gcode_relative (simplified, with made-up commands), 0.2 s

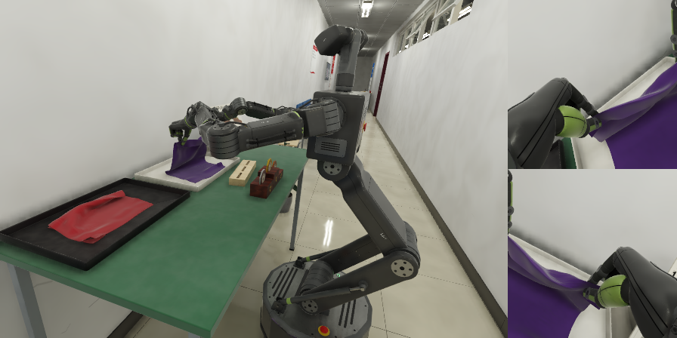R 638 2 941, 30 16 -94, 95 7 31, 0, tips 15 38 125, 16 53 126, 6 45 63, -11 43 56, -22 42 51. L 641 179 939, 29 -18 -94, -95 11 -31, 0, tips 15 -40 125, 16 -55 126, 6 -45 63, -10 -43 56, -22 -42 51. Base. Camera -123 1083 1235, 39 -86 -33, -90 -43 6

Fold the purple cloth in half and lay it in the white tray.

T1 G91 G1 X-2.4 Y-1.6 Z29.5 A0.5 B-2.8 C1.2 S0.0
T2 G91 G1 X-5.0 Y-2.5 Z30.9 A-0.2 B-2.4 C1.4 S0.0
